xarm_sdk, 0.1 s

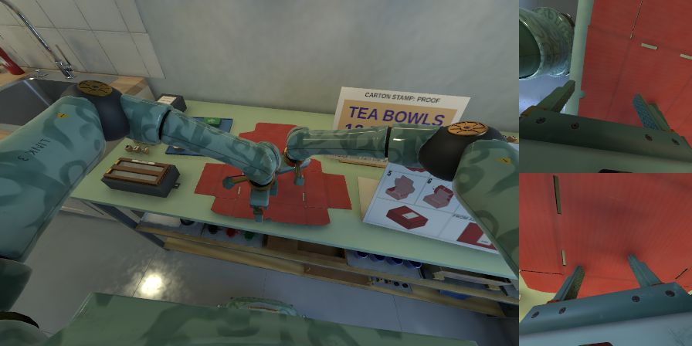R 566 -50 17, 21 10 -97, -41 91 0, 80. L 420 29 51, 7 -1 -100, 100 -2 7, 105. Base. Head 6 52. Camera 150 8 540, 62 6 -78, 10 -100 0
right.set_servo_cartesian([565.6, -50.4, 16.6, -180.0, 13.5, -155.8])
right.set_gripper_position(620)
left.set_servo_cartesian([419.6, 28.6, 51.3, 176.1, 0.4, 88.7])
left.set_gripper_position(810)
base.move(0.0, 0.0, 0.0)
head.move(5.7, 51.6)

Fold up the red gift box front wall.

right.set_servo_cartesian([563.1, -50.7, 4.2, -180.0, 12.9, -155.7])
left.set_servo_cartesian([418.0, 28.4, 31.9, 176.3, 0.4, 88.7])
head.move(5.6, 51.6)
